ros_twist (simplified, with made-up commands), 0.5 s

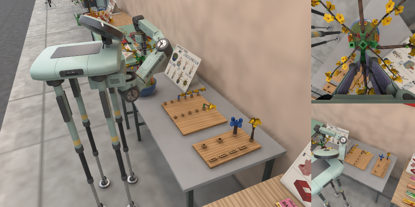R 336 463 355, 3 -7 -100, 51 86 -5, 11. Base. Camera 372 -1325 1070, 1 83 -56, 99 -7 -8

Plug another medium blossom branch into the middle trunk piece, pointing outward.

twist: {linear: {x: 0.001, y: -0.002, z: -0.028}, angular: {x: 0.00, y: 0.00, z: 0.00}}
gripper: {position: 0.000}
cmd_vel: {linear: {x: 0.000, y: 0.000}, angular: {z: 0.000}}
